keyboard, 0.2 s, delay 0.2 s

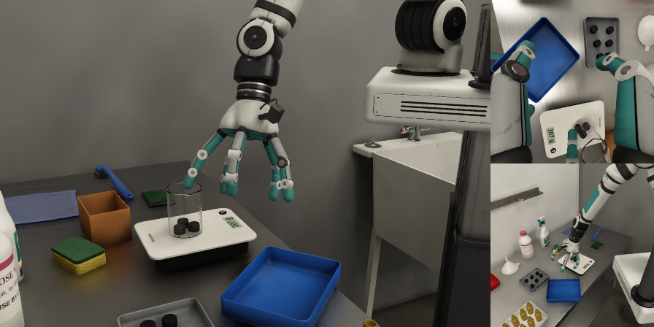R -5 280 745, -12 92 -37, -85 10 52, 158, tips 0 -88 148, 63 -21 148, 53 73 147, -50 70 147, -70 -23 147. Camera 1364, 0 30 95, 100 0 0

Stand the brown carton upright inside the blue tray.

> a38 r11 w24 i2 e4 l1
